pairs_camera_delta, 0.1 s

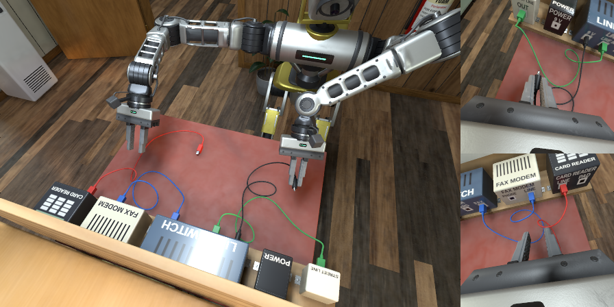R -279 -19 732, -17 94 28, -95 -23 19, 29. L 179 75 679, -9 96 28, -98 -13 14, 12. Base. Camera 702, -4 -57 -82

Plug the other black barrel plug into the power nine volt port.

R: position x=+51 y=-16 z=+18 rotation rx=+7.7 ry=+1.9 rz=-2.0 | L: position x=-22 y=+47 z=-32 rotation rx=-0.2 ry=+1.8 rz=+2.7 grip=-12 | base forward=+0 left=+0 turn_left=+0.0
